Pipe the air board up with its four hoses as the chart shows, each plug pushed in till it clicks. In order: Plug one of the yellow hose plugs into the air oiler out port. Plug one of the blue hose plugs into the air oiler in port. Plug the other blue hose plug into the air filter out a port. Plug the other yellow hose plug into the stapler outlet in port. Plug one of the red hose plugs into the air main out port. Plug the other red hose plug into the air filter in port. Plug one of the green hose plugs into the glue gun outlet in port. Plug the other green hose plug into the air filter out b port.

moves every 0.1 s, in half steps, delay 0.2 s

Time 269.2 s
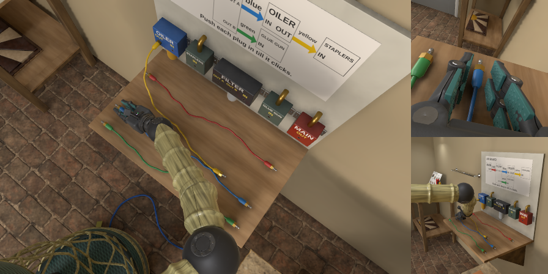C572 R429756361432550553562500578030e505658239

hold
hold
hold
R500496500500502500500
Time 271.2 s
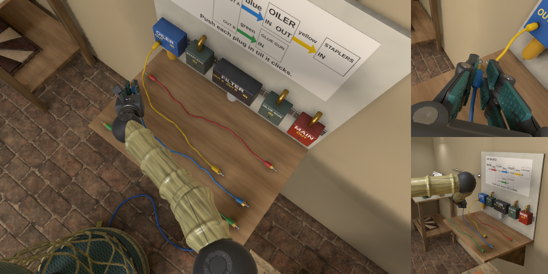C572 R443728369492555583600500510015e510642233

R525488531502538501500
R527488531503538499500
R526486533501538498500
R528488534501538498500
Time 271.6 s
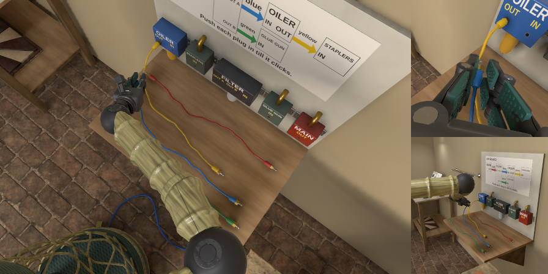C572 R449725375515555582598500482015e506645238

R529490536501538498500
R532492540503538499500
R537490544503536499500
R536492546503530497500
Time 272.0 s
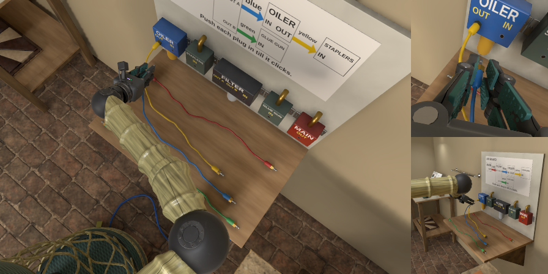C572 R457722383541554574588500452015e497648248

R532496542503520497500
R525500535503512497500
R516500519
hold
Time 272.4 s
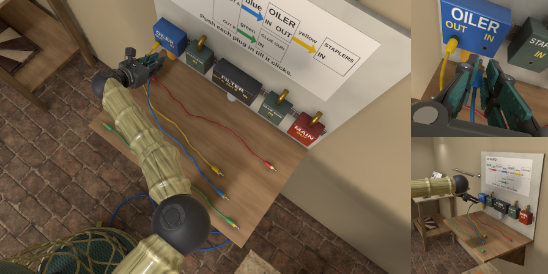C572 R464721391553552567579500439015e490650254

hold
hold
hold
R502498505
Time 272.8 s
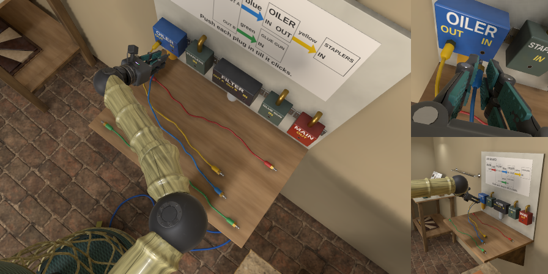C572 R465721392554551567578499438015e489651255

R507496509499498502500
R511496510
R511498510
R508500512500498500500
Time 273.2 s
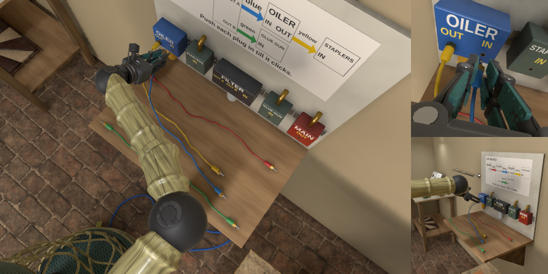C572 R466721394553552567579500438015e489651255

R508500514
R512498513
R512498515
R513498518
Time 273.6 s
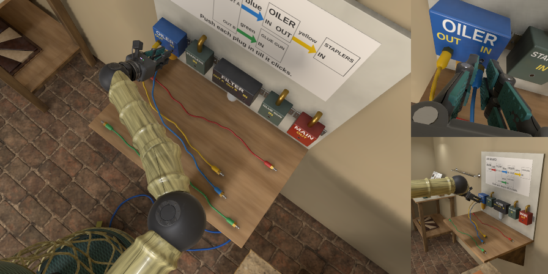C572 R468721397552552568579500439015e488652255

R516498521
R518500520
R521500523
R520500522
